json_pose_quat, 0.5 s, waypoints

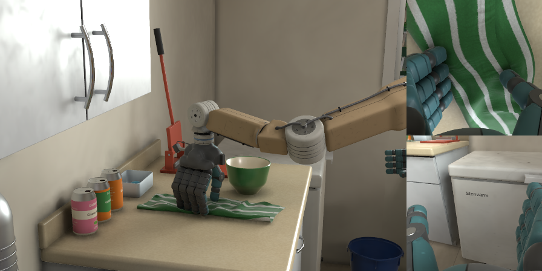R 596 -352 849, 52 84 -13, 85 -53 -2, 156, tips 0 -96 181, 43 93 184, 14 93 184, -14 93 184, -43 93 184. L 457 687 945, 0 0 -100, 39 -92 0, 85, tips 0 57 180, 43 -54 183, 14 -54 183, -14 -54 183, -43 -54 183. Camera -901 1495 1521, 84 -50 -23, -51 -86 0
{"right": {"position": [0.596, -0.352, 0.849], "rotation": [0.327, -0.659, -0.360, -0.574], "gripper": 0.156, "thumb": [0.000, -0.096, 0.181], "index": [0.043, 0.093, 0.184], "middle": [0.014, 0.093, 0.184], "ring": [-0.014, 0.093, 0.184], "little": [-0.043, 0.093, 0.184]}, "left": {"position": [0.457, 0.687, 0.945], "rotation": [0.001, 0.980, 0.199, 0.002], "gripper": 0.085, "thumb": [0.000, 0.057, 0.180], "index": [0.043, -0.054, 0.183], "middle": [0.014, -0.054, 0.183], "ring": [-0.014, -0.054, 0.183], "little": [-0.043, -0.054, 0.183]}}

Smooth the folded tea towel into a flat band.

{"right": {"position": [0.595, -0.352, 0.850], "rotation": [0.327, -0.658, -0.360, -0.575]}, "left": {"position": [0.433, 0.651, 0.984], "rotation": [0.001, 0.985, 0.173, 0.000], "gripper": 0.117, "thumb": [0.000, 0.073, 0.180], "index": [0.043, -0.069, 0.183], "middle": [0.014, -0.069, 0.183], "ring": [-0.014, -0.069, 0.183], "little": [-0.043, -0.069, 0.183]}}
